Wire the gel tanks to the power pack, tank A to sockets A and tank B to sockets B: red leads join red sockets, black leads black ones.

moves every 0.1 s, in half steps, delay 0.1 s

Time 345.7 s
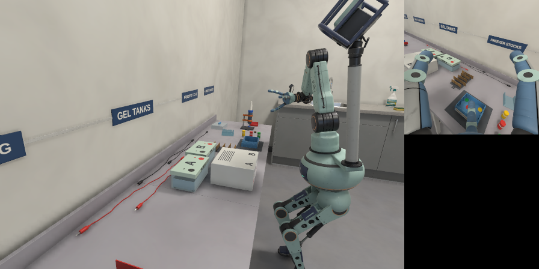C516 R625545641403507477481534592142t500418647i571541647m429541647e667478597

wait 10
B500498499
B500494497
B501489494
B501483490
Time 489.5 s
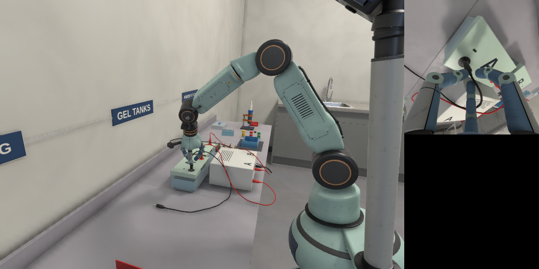C516 R491594482503593535508464593018t500484645i515508645m484508645e556487431

R500500500t500501501i498499501m502499501
R499500496t500507497i491495496m510495495
R500500494t500503500i497499500m503499500
Rt500509496i488493493m513493493
Rt500498502i502502502m497502502
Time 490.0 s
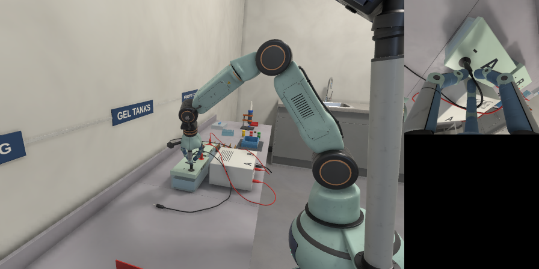C516 R491594482503593536508464593010t500486645i511506644m489506644e556487431

Rt500505498i493496496m507496496
Rt500499503i502502504m498501504
Rt500504499i495497498m505497498
Rt500515492i481490487m519490487
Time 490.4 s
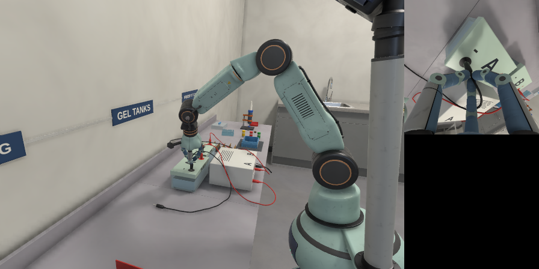C516 R491594482503593536508464593004t500489644i509505644m492505644e556487431

Rt500504499i495497498m505497498
Rt500511495i486493492m514493492
Rt500516491i479489485m521489485
R500508500t500525482i469483472m531483472
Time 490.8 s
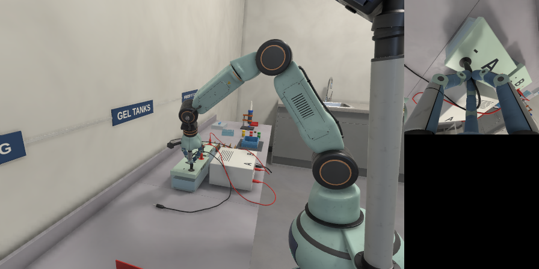C516 R491594482503593536508464593001t500490645i508504645m493503644e556487431

R500518500t500524483i470484474m530484474
R500528500t500522485i473485477m528485477
R500536500t500518489i477487482m523487482
R501530502t500514492i481490487m519490487
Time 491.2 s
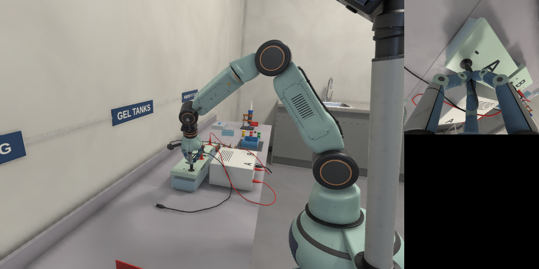C516 R491596481503593536508464593000t500492644i507503644m493503644e555488431

R503522503t500511494i484491490m516491490
R501510504t500506497i490494494m510494494
R501498504t500495500i502501500m498501500
R503492503t500488502i510506503m490506503
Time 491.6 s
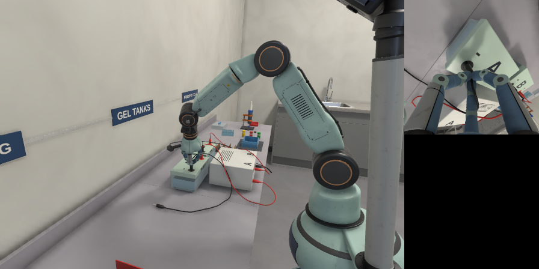C516 R490597481503593536508464593001t500492644i507504644m493504644e555488431

R503490501t500487502i511507503m488507503
R500492500i511507503
R500496500t500497501i505503501m495503501
Rm499501500
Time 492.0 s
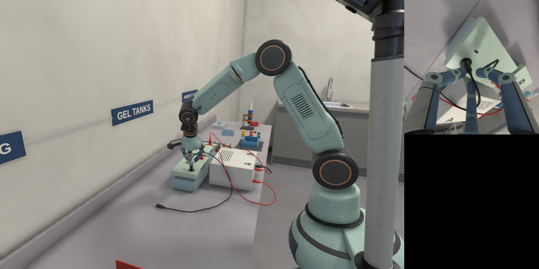C516 R491595482503593536508464593024t500479646i517510646m483510646e555487431

Ri499500500
R500498500t500498500i501501500m499501500
R499488498
R498476494
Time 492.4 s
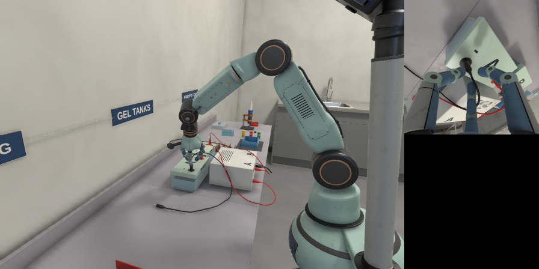C516 R491594481503593536508464593028t500478647i519511647m481511646e556487431

R499458490
R500448487503502501500t500501500i498499500m501499500
R500454487510512509500i499499500m501500500
R498468488516524520500
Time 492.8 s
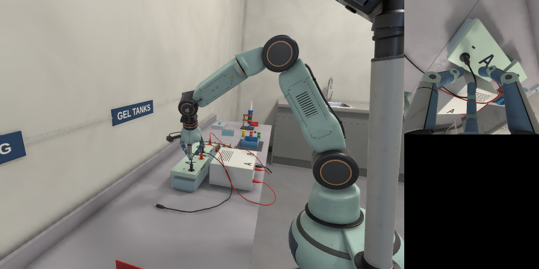C516 R490585479502593537510463592028t500477647i519511647m481511647e559484429

R497472484519530529500
R495474479521532535500
R493474473518532538500
R491478469514528540500
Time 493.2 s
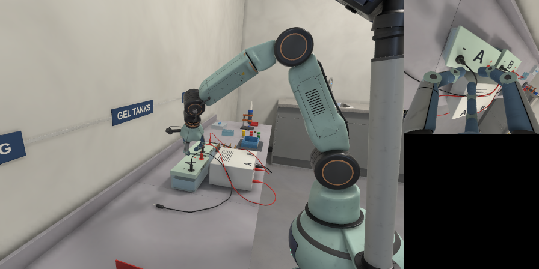C516 R489579476492586551539456581027t500478647i519511647m481511647e566480424

R489482468510526541500
R488486466505526543500
R487488464501524544500
R486492460497522546500
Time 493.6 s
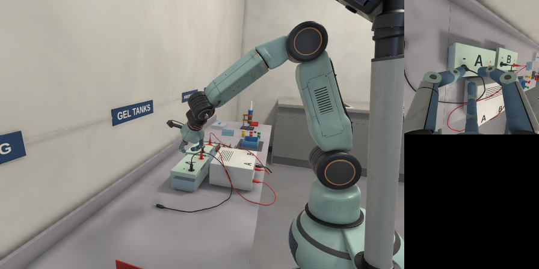C516 R486575469477578559566468568027t500478647i519511647m481511647e572477420

R486496460493520545500
R486500460488518544500
R483504459485516541500
R483508457480516541500
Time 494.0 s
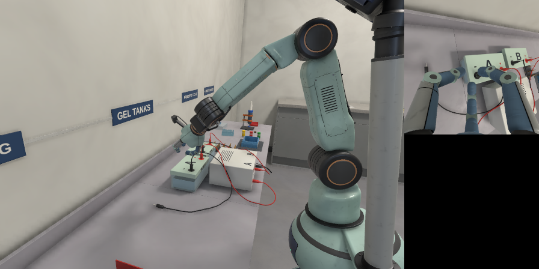C516 R483574460461571559581497558027t500478647i519511647m481511647e576476418

R482514460478518540500
R481522458473518539500
R482528460470518536500
R482532462469516532500
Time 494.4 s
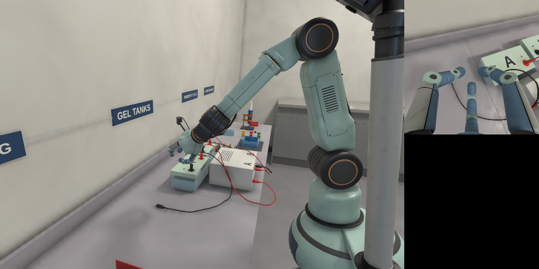C516 R478578450447567552584534543027t500478647i519511647m481511647e575476417

R481540464468518528500
R482546468464520525500
R481554471461522522500
R482560474461522520500
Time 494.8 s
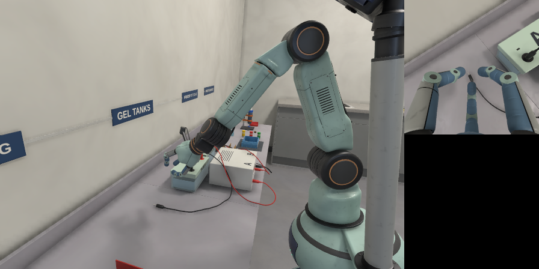C516 R474586443441567544580556522027t500478647i519511647m481511647e570478417

R484566480461524516500
R486572484460526514500
R487584488461530510500
R488590491462530507500
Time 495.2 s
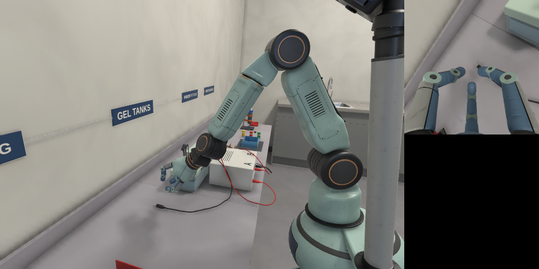C516 R470604438441573534573567485027t500478647i519511647m481511647e555485418

R490578497470526504500
R494556500480518503500
R498532501490510501500
hold
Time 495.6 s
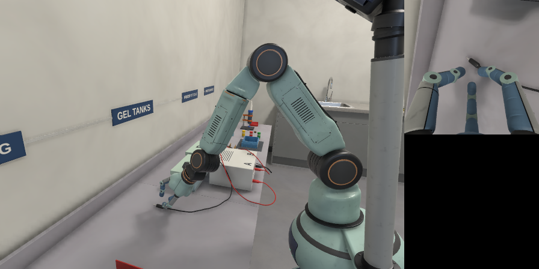C516 R469618438443577530568564464027t500478647i519511647m481511647e545492419

hold
hold
R489516512500498500500
R477532525500496500500
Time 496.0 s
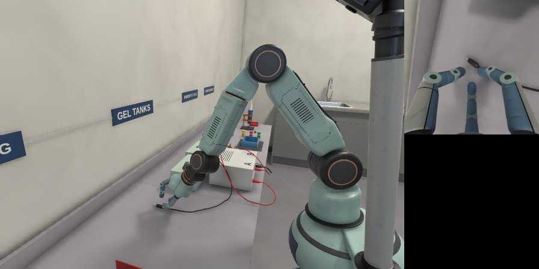C516 R468619439443577530568564465027t500478647i519511647m481511647e544493420

R473536525
R476530515
R485520505
R496514501t500501500i499500500m500499500
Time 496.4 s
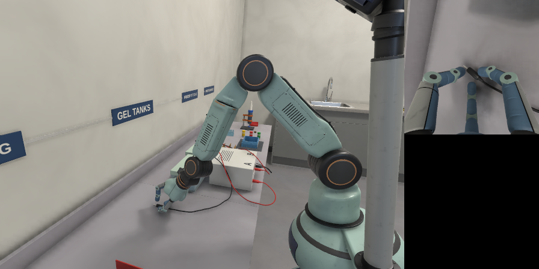C516 R463625442443577529569564465027t500478647i519511647m481511647e539498422

R500514500t500504499i495497498m505497498
R500516500t500509496i489495495m510495495
Rt500513494i484493492m515493492
Ri487495494m513495494
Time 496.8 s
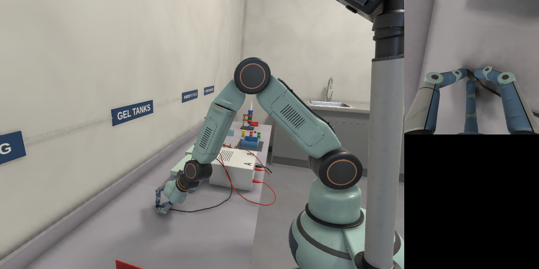C516 R463627442443577529568564466013t500484644i513505643m487505643e537500422

R500504500t500506498
hold
hold
R500502500i489497494
R500492500
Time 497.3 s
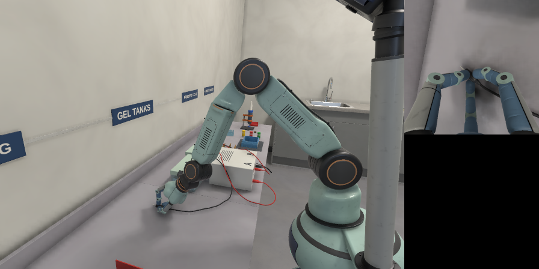C516 R463627442442576529568565466010t500487643i512504643m488504643e537501422

R500478500
R502460499t500502499i488497494m512497494
R502452499
R499468498
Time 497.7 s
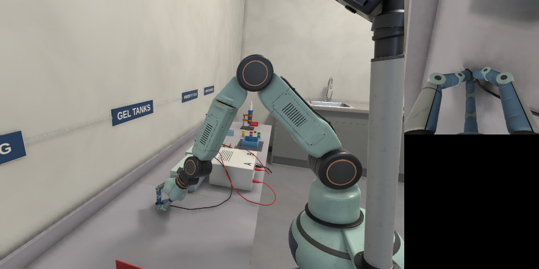C516 R463621442443576529568564466008t500489643i512504643m488504643e542496422

Rm513497494
R500500500
Ri487498494
R503494501498500501500t500501499m513498494
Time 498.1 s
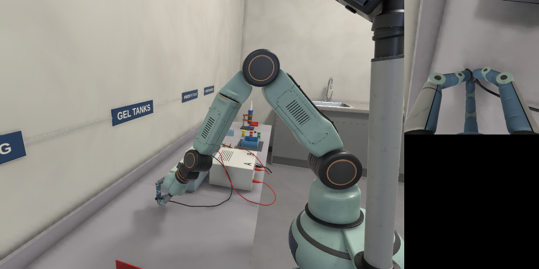C516 R463619442443577529568564465008t500489643i512504643m488504643e543495421

R504464501489498500500i488498495
R510430503478496497500t500500501m512499494
R526414508471496495500i488499495
R542416511469496492500m511499495
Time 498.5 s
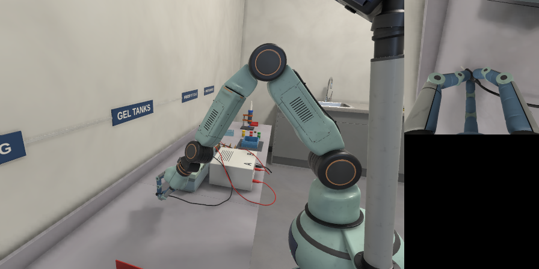C516 R464611442443579522569561461009t500489643i512504644m488504643e550489423

R558420514469494490500
R577426520466492489500t500499500
R597436527466492489500
R608452534468494488500
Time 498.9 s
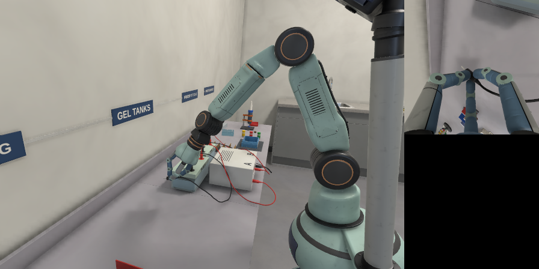C516 R476593445448585500575546452009t500489644i512505644m488505644e568479424

R611464537469498490500m512499495
R614474540469500492500m512500495
R616478546473502495500
R614484547477506500500i488499494
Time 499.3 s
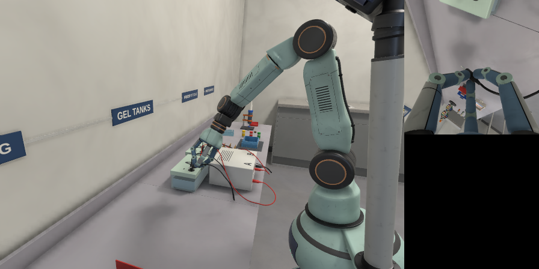C516 R500584452453586479578529445009t500488643i512505644m488505644e581474422

R615488549479510505500m512499494
R613492549482514509500t500499500
R615494550488518513500
R615496549493520515500
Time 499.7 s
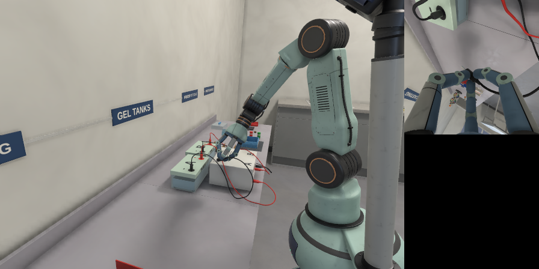C516 R528581464446578469571523434009t500488643i512505644m488505644e586473423

R613498549498524518500t500502499i492497496m508497496
R615502549507528519500
R615506549513528519500
R612512547519528517500i491498496
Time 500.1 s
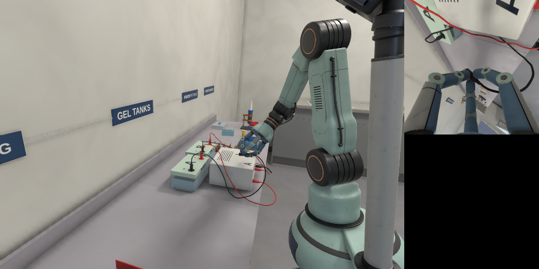C516 R554580475430569482554534423009t500488643i512504644m487504644e589474427

R604530548520526514500
R596554549519518512500m509499496
R582580545520508508500
R556602538518496504500
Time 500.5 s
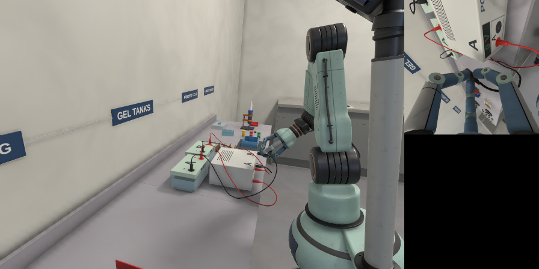C516 R575588486421562503536550421009t500488643i512504644m487504644e600478446

R529614528521484499500
R507616521525472493500
R496602512526470491500i491499496
R493570505520478491500
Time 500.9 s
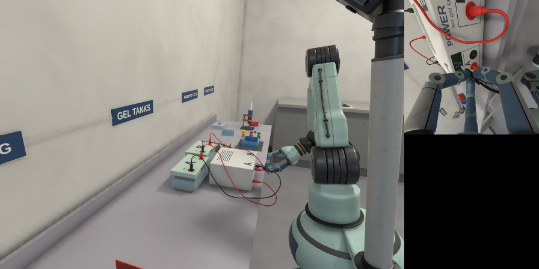C516 R580612491421562501548562437009t500488643i512504644m488504644e609493471

R494538502513486493500
R498516501507494495500
hold
hold
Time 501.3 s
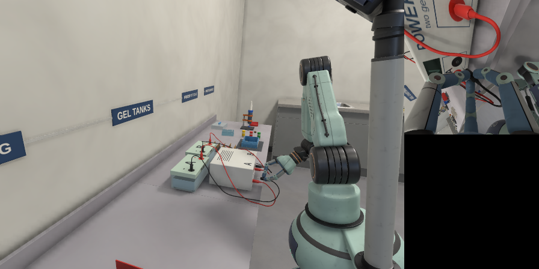C516 R580620492424565499555565447009t500489643i512505644m487504644e608495475

hold
Rt500503498i488497494m512498494
Rt500508495i482494489m518494489
Rt500508496i481493489m519494489
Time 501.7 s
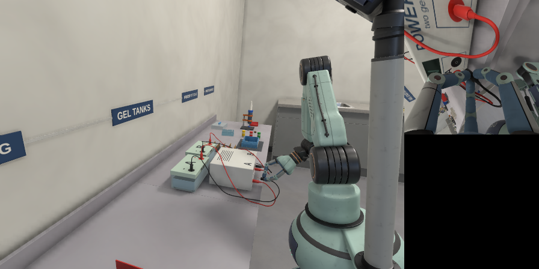C516 R580620492424565500555564447007t500491641i512504644m488504643e608495474

Ri481493488
Rt500504498m520494488
Ri480494488
R498500501501502502500t500503499
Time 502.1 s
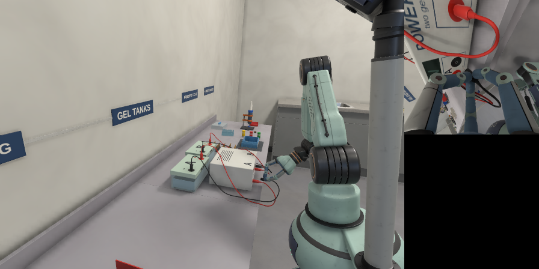C516 R580620492424565500555564447005t500492641i512504643m488504643e608495474

R492498501502510512500m520495488
R486496503505516520500
R484496503505512515500i480495488
R484500502m521495488
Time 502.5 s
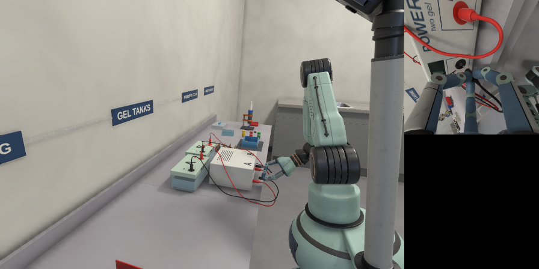C516 R577619493419558507545570445005t500492641i512504643m488504643e610497477

R483504500i479495488
R485504499m521496488
R488502502
R491500503t500502499i479495487
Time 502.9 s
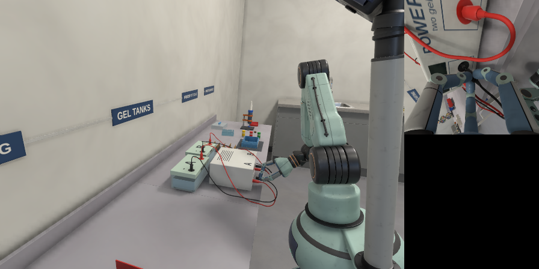C516 R574620493418557508544571445005t500493641i511505644m488505643e609499478

hold
R494500502m522495487
Rt500501500i478494487
hold
R491500503t500502499i476493485m524494485
R465500510i475493483m525493483
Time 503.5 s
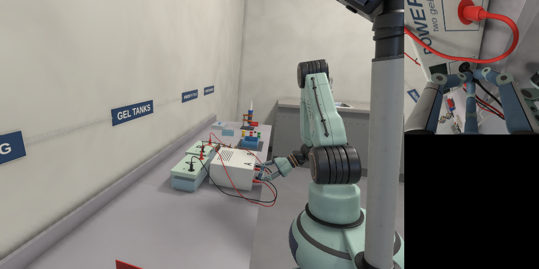C516 R574619493418557508544571445005t500493641i511505644m488505643e608498478

R445500517t500502499i475492483
R467502509t500507496i479490486m519489488
R505504496t500506496
R513504493
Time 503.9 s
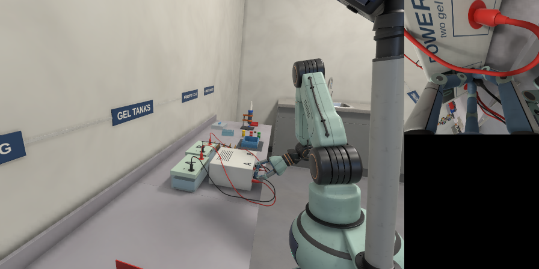C516 R568619495418557508544571445003t500494640i512501642m491506641e603498477

R509504495t500508495i479497488m518493488
Rm519494488
Rm519495488
hold
